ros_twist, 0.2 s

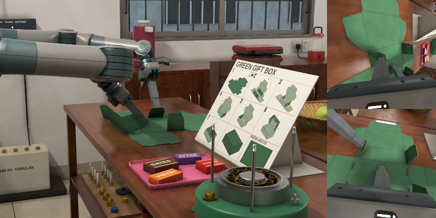R 681 17 19, 66 1 -75, 2 -100 0, 0. L 758 108 51, 2 -60 -80, 3 -80 60, 0. Camera 175 -1673 439, 32 93 -21, 95 -32 0

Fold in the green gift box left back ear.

right_twist: {linear: {x: 0.000, y: 0.000, z: 0.000}, angular: {x: 0.00, y: 0.00, z: 0.00}}
right_gripper: {position: 0.000}
left_twist: {linear: {x: 0.046, y: 0.124, z: -0.006}, angular: {x: 0.66, y: 0.03, z: 0.00}}
left_gripper: {position: 0.000}
